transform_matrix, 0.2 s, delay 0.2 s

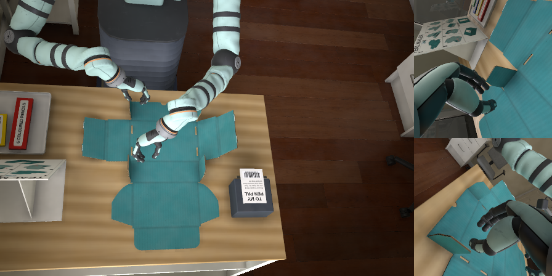R 425 -30 102, 12 7 -99, 11 99 8, 25, tips 13 22 103, 18 59 105, 4 59 105. L 626 9 109, 38 8 -92, -12 99 4, 21, tips 13 -23 104, 18 -56 104, 3 -58 104. Base. Camera 1066 -64 1221, -40 21 -89, 7 98 19
right matrix: -0.986 0.112 0.124 0.425 0.121 0.990 0.070 -0.030 -0.115 0.084 -0.990 0.102; gripper: 0.025; thumb: 0.013 0.022 0.103; index: 0.018 0.059 0.105; middle: 0.004 0.059 0.105
left matrix: -0.917 -0.116 0.381 0.626 -0.091 0.993 0.081 0.009 -0.388 0.040 -0.921 0.109; gripper: 0.021; thumb: 0.013 -0.023 0.104; index: 0.018 -0.056 0.104; middle: 0.003 -0.058 0.104
base: 0.000 0.000 0.000

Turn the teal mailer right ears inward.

right matrix: -0.991 0.006 0.137 0.405 0.019 0.995 0.094 -0.048 -0.136 0.096 -0.986 0.101; gripper: 0.030; thumb: 0.013 0.018 0.104; index: 0.018 0.061 0.105; middle: 0.004 0.061 0.105
left matrix: -0.890 -0.002 0.455 0.646 0.037 0.996 0.078 -0.048 -0.454 0.086 -0.887 0.091; gripper: 0.030; thumb: 0.012 -0.018 0.105; index: 0.018 -0.061 0.105; middle: 0.003 -0.061 0.105
